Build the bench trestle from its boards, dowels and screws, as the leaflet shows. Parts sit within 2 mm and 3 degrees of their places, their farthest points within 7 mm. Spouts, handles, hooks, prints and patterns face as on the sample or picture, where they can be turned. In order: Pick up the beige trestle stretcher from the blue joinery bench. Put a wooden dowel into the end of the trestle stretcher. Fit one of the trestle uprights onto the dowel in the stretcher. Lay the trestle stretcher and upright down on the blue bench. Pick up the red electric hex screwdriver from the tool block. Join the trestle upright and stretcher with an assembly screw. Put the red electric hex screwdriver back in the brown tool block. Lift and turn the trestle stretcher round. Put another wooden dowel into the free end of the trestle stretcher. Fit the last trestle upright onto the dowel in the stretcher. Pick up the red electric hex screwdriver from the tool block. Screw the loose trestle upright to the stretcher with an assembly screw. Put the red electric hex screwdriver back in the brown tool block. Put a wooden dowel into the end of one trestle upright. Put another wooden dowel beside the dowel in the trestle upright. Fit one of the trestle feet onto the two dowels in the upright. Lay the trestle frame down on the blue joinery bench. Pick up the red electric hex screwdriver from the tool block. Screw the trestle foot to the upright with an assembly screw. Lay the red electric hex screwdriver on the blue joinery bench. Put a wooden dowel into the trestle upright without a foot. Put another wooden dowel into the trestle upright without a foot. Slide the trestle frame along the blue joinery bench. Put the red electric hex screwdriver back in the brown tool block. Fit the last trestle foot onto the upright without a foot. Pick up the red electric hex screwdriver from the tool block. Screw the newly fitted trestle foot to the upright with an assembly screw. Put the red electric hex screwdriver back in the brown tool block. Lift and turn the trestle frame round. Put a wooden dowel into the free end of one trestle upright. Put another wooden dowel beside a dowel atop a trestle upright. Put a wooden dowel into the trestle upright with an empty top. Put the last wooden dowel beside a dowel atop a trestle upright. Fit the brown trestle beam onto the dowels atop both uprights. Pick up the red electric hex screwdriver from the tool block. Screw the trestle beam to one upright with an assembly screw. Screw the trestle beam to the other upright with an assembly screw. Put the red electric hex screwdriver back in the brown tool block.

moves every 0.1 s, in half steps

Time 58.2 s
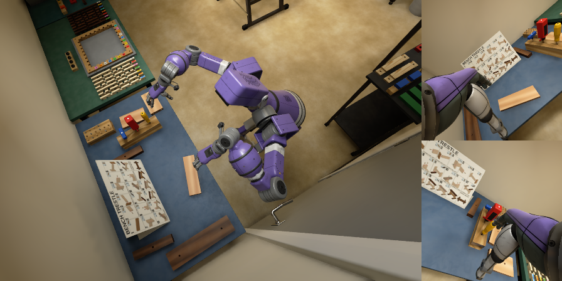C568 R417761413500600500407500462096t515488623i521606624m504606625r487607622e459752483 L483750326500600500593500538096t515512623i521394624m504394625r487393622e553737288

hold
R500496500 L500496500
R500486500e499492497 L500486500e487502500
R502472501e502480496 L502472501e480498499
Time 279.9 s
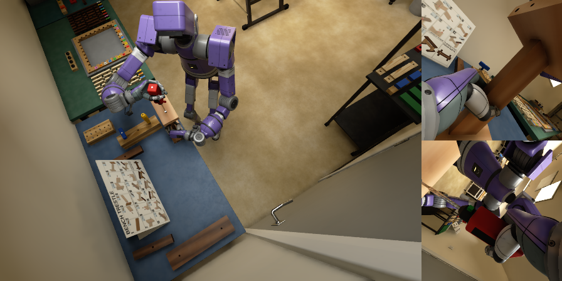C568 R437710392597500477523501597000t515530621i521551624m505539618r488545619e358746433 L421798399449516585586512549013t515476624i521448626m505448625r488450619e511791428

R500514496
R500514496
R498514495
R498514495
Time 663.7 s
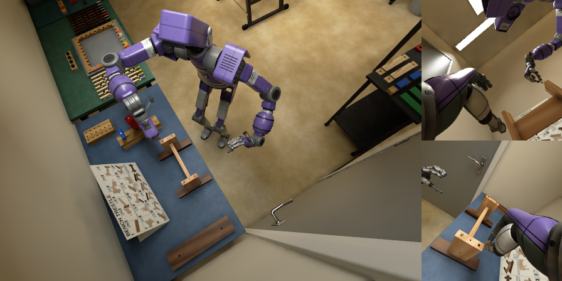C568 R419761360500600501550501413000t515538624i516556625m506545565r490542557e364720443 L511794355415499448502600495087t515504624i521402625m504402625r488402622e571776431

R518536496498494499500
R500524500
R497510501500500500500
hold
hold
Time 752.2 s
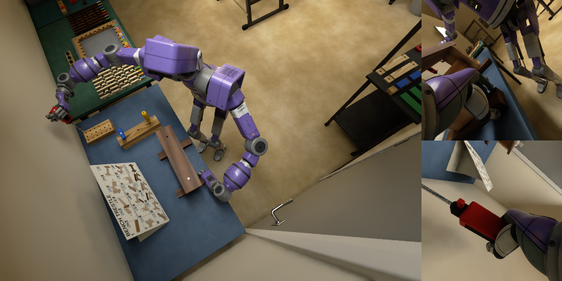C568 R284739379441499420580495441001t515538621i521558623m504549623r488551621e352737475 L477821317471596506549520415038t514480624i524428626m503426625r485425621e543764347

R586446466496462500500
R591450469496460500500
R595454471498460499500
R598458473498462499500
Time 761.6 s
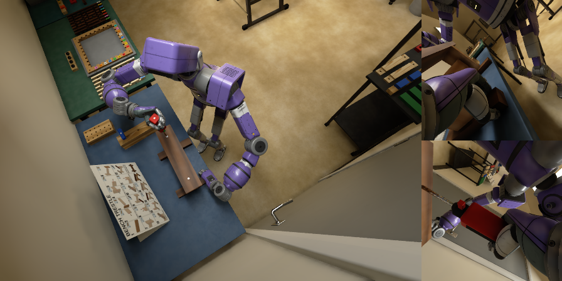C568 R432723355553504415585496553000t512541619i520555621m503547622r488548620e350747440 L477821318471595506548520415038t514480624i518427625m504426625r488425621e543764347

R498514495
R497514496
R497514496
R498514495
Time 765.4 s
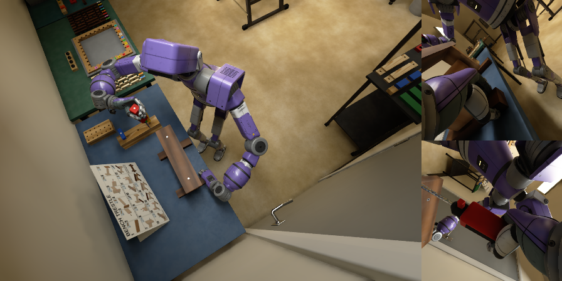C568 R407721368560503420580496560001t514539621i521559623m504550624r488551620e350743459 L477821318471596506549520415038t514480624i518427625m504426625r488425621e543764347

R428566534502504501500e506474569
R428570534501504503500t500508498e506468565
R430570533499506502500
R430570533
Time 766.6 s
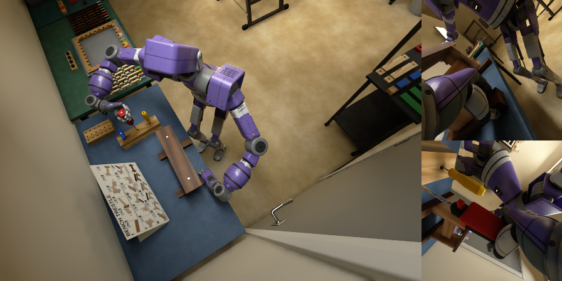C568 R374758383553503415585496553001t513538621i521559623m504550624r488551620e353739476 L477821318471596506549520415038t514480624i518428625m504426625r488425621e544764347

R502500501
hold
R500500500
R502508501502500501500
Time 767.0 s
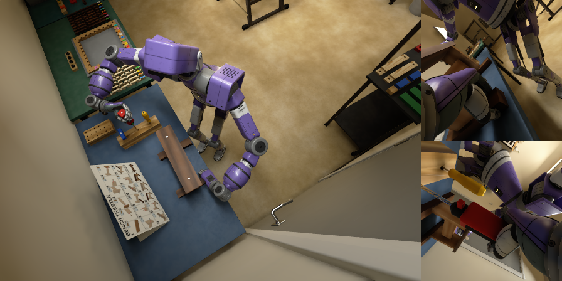C568 R374758383553503415585496553001t513538621i521559623m504550624r488551620e353739476 L477821318471596506548520415038t514480624i518427625m504426625r488425621e544764347

R504518502
R502520501502500501500
R500518500
R500510500
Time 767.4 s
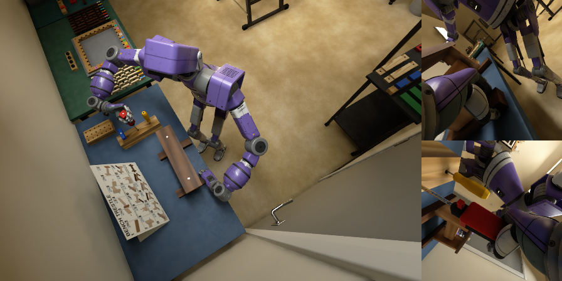C568 R374762383553504416585496553001t513538621i521559623m504550624r488551620e354741475 L477821318471596506548520415038t514480624i518427625m504426625r488425621e544764347

hold
hold
R502516501t501508498m500499500
R502534501
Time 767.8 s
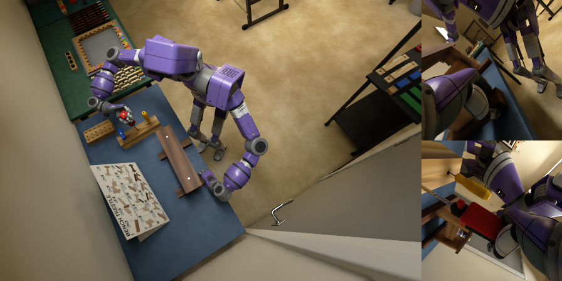C568 R374763383553503416585496553001t513538621i521559623m504550624r488551620e354742475 L477821318471596506548520415038t514480624i518427625m504426625r488425621e544764347

R500548500
R500548500
R500544500
R500536500t501506498i499494498
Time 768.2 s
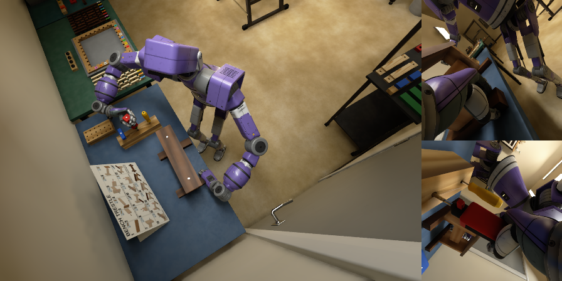C568 R374773384553503416585496553002t513538621i521559623m504551624r488551620e355748473 L477821318472596506548520415038t514480624i518427625m504426625r488425621e544764347

R501520498t500502500i500498500m500499500
Rt500499500i500501500m500501500r500501500
R502500501t500499500i500502500m500502500r500502500
Rt500499500i500501500m500502500r500503500
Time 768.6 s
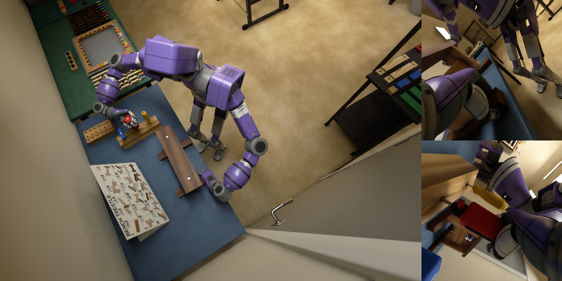C568 R374777383553503416585496553006t513536621i521561624m504552625r488552620e356750473 L477821318471596506548520415038t514480624i518427625m504426625r488425621e544764347

Rt500498500i500502500m500502500r500503500
Rt500494501i500506501m500508500r500508500
Rt501484502i500515501m500518500r500514501
Rt502477502i500521501m500523500r500518501
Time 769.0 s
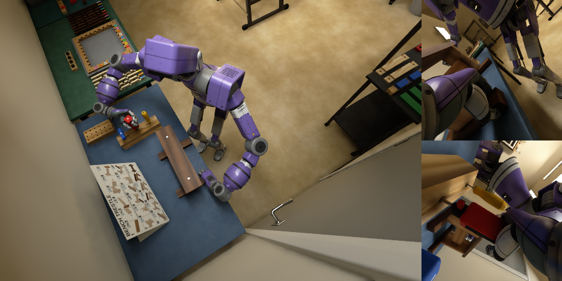C568 R374777384553504416585496553020t513529622i521568625m504561625r488560621e356750473 L477821318471596506548520415038t514480624i518427625m504426625r488425621e544764347

Rt501478502i500520501m500522501r500520501
Rt501488501i500511501m500515501r500515501
Ri500503500m500508500r500512500
Ri500498500
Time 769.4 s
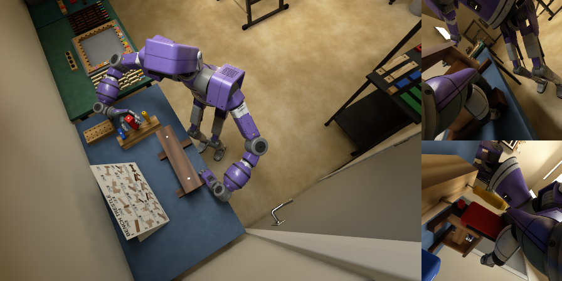C568 R374777384553504416585496553061t515509624i521587626m504583626r488581622e356750473 L477821318471596506548520415038t514480624i518427625m504426625r488425621e544764347

hold
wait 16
Lt503472492i501517496m500510497r500504499
Lt499500500i500501500m500501500r500501500
Lt500501500i500499500m500499500r500499500
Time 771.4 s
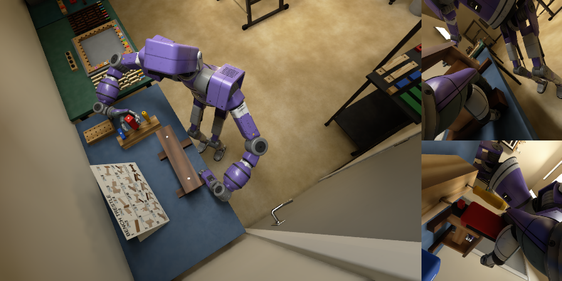C568 R374777384553504416585496553060t515509624i521585626m504584625r488585622e356750473 L477821318471596506549520415041t514482624i518427626m503425626r487425621e544764347

Lt500501500i500498500m500498500r500498500
Lt501501500i500498500m500498500r500497500
L500500500t501501500i500498500m500498500r500497500
Lt501508500i501492500m500493500r500492500
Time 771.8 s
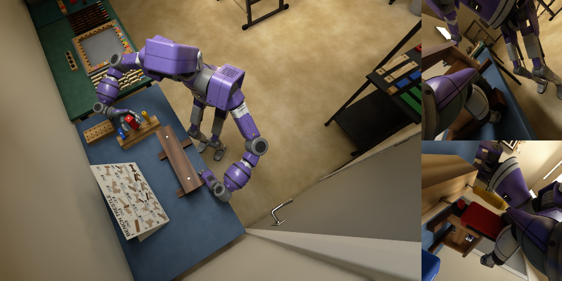C568 R374777383553504416585496553060t515509624i521585626m504584625r488585622e356750473 L477821318472596506549520415046t514484624i518424626m503423626r487421621e544764347

Lt501511500i501488500m500488500r500487500
Lt501508500i502491500m501491500r500491500
Li502497499m501497499r500497500
Lr500502500
hold
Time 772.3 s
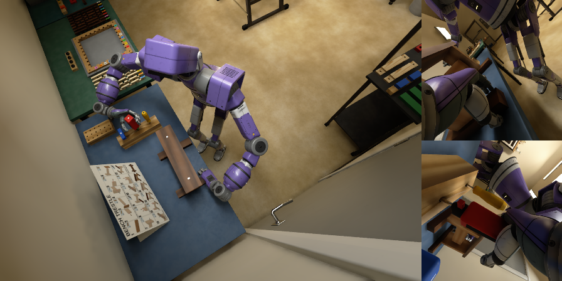C568 R374777384553504416585496553060t515509624i521585626m504584625r488585622e356750473 L477821318471596506549520415063t515492624i521415625m504414625r487413622e544764347

Lr500502500
hold
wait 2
Re512524502
Re524546501 Lt500501501i500500501
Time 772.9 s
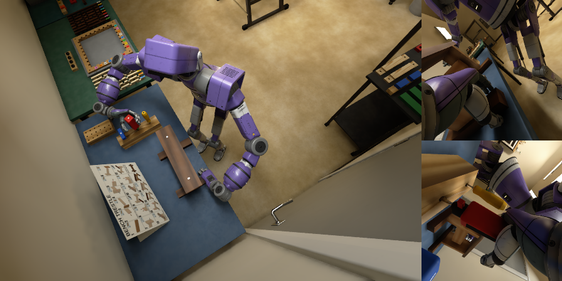C568 R374776383553504416585496553060t515509624i521585626m504584625r488585622e357752473 L477821318471596506549520415063t515492624i521415625m504414625r487414622e544764347

R500500500e530554500
Re531554494
Re534556491
Re537558486
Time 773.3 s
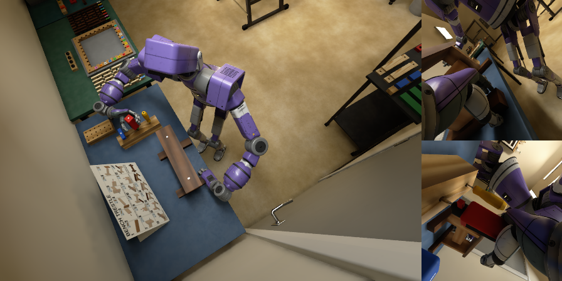C568 R374776384553504416585496553060t515509624i521585626m504584625r488585622e363763472 L477821318472596506549520415063t515492625i521414626m504414625r487414622e544764347

Re534552482
R500500500 Lt500501499
hold
hold
Lt501501500
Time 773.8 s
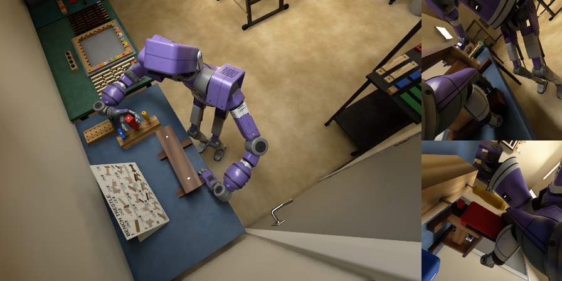C568 R374777384553504416585496553060t515509624i521585626m504584625r488585622e368770470 L477821318472596506549520415063t515492624i521414626m504414625r487414622e544764347

hold
R497500505 L503492499
R487500520 L508474498
R476498537 L517454498
R471498546 L531442501t500499500
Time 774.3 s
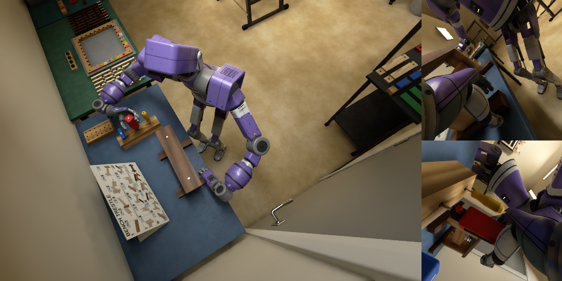C568 R372776388553504416585496553060t515509624i521585626m504584625r488585622e367768472 L479816317471596506549520415064t516493624i521414626m504414625r487414622e546762347

R470498548e490474527 L546442504
R470498548e487466529 L564444507
R470496548e488466527 L567454511
R470494548e486462526 L556464509t499500500
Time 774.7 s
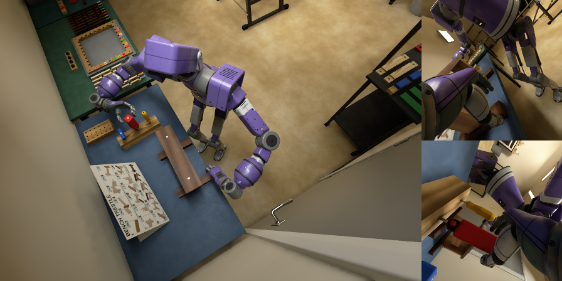C568 R366776397553504415585496553060t515509624i521585626m504585625r488585622e365761478 L490805319472596506549520415063t516492624i521414626m504414625r487414622e557753350

R477482544e488456527 L536478505
R491450534e493452535 L517490502
R507420526
R515406524 L500502500
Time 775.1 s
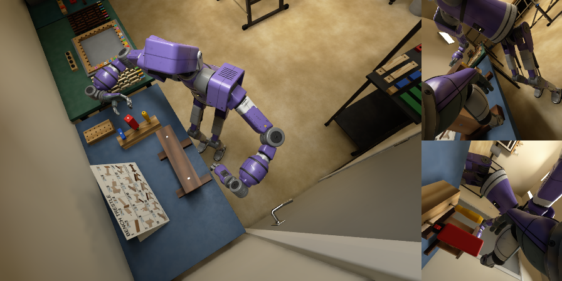C568 R363766406553504415585496553060t515509624i521585626m504585625r488585622e364752486 L496801320471596506549520415063t515492624i521414626m504414625r487414622e561749351

R516400525
R515404524
R511418522
R509436516
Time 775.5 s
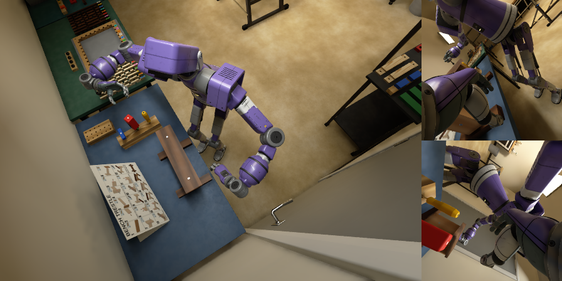C568 R366746411553505415585496553060t515509624i521585626m504585625r488585622e366747492 L496801320471596507549520415063t515492624i521414626m504414625r487414622e561749351

R508458511
R503482504
hold
hold
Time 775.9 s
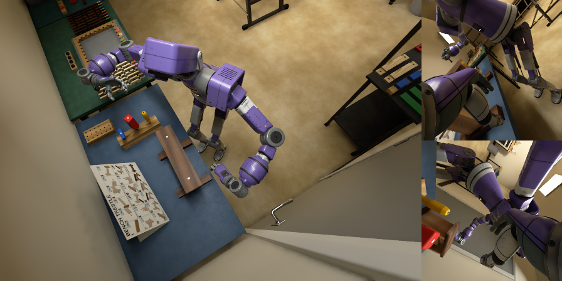C568 R367741412553504415585496553060t515509624i521585626m504585625r488585622e366747493 L496801320471596507549520415063t515492624i521414626m504414625r487414622e561749351

hold
hold
hold
hold
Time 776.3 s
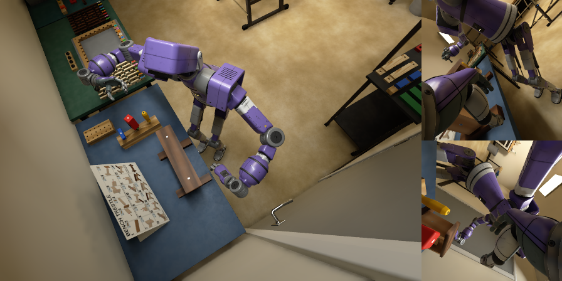C568 R367741412553504416585496553060t515509624i521585626m504585625r488585622e366747493 L496801320471596507549520415063t515492624i521414626m504414625r487414622e561749351

hold
hold
hold
hold
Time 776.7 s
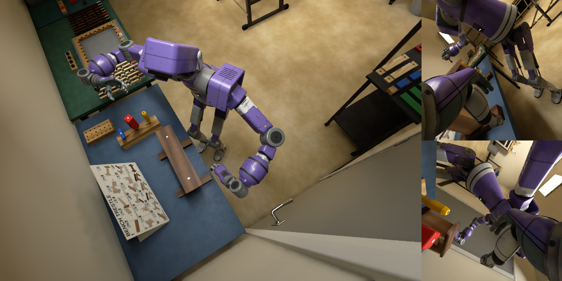C568 R367741412553504416585496553060t515509624i521585626m504585625r488585622e366747493 L496801320471596507549520415063t515492624i521414626m504414625r487414622e561749351

done
